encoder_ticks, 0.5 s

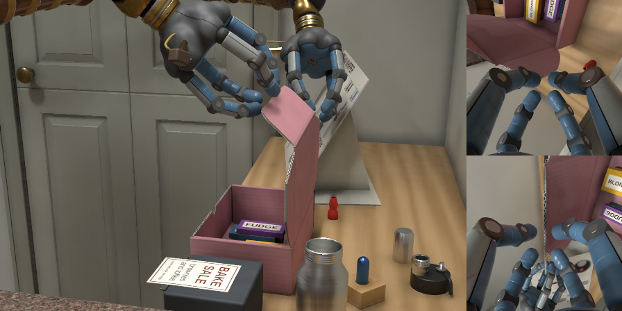R joints 49 67 -97 121 25 -66 -62, 753 -73 296, 72 26 -64, -60 70 -39, 36, tips 0 -28 178, 28 0 179, 0 27 179, -26 0 179. L joints 49 67 -88 77 105 -58 -17, 817 169 215, 18 -68 -71, -78 34 -52, 22, tips 0 21 179, 20 0 179, 0 -20 179, -20 0 179. Torso joints 454. Base. Camera 934 -1014 494, -22 93 -30, 97 23 0
2611,2808,947,3425,2333,1292,1344,36,0,-28,178,28,0,179,0,27,179,-26,0,179,2606,2813,1041,2928,3239,1388,1858,22,0,21,179,20,0,179,0,-20,179,-20,0,179,454,0,0,2048

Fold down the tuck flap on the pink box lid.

2598,2795,939,3364,2323,1338,1328,26,0,-22,179,21,0,179,0,21,179,-20,0,179,2606,2813,1041,2929,3239,1388,1858,22,0,21,179,21,0,179,0,-21,179,-21,0,179,454,0,0,2048
